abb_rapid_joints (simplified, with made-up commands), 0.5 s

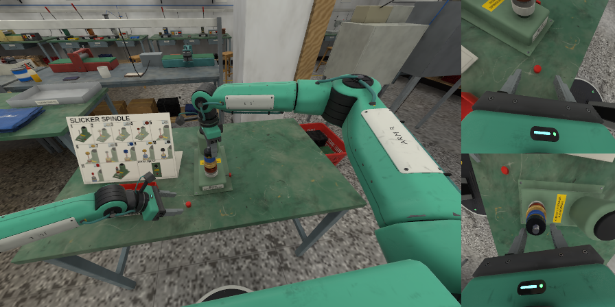R joints 100 17 -100 87 -80 84 -35, 609 -12 194, 0 -1 -100, 97 24 0, 50. L joints 68 63 -93 127 -112 33 -2, 477 143 61, 28 -65 -71, -92 -39 -1, 70. Torso joints 633. Base. Head -9 43. Camera 137 -12 609, 72 -11 -68, -15 -99 0
T_ROB_R: MoveAbsJ [100.5,17.0,-99.7,87.2,-80.1,84.0,-35.0], v10, fine, tool0;
T_ROB_R: g_MoveTo 49.8;
T_ROB_L: MoveAbsJ [67.8,63.3,-93.5,126.6,-111.7,32.6,-1.8], v10, fine, tool0;
T_ROB_L: g_MoveTo 70.3;
Set_torso [632.8];
Set_base [0.0,0.0,0.0];
Set_head [-8.9,42.9];

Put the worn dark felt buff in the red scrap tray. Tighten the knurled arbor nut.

T_ROB_R: MoveAbsJ [100.1,15.9,-99.6,87.4,-80.2,83.9,-33.7], v30, fine, tool0;
T_ROB_L: MoveAbsJ [67.8,63.3,-93.5,126.6,-111.5,32.6,-1.9], v10, fine, tool0;
